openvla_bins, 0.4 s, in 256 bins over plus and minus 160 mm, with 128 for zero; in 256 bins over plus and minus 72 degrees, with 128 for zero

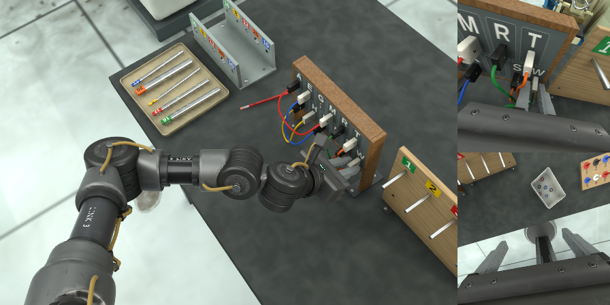R 261 269 559, 12 50 86, 48 72 -49, 110. L 254 29 1011, 76 -16 62, 54 69 -48, 16. Base. Camera 1037, -12 -50 -86

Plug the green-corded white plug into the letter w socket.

128 128 128 128 128 128 255 113 132 117 128 128 128 37 128 128 128
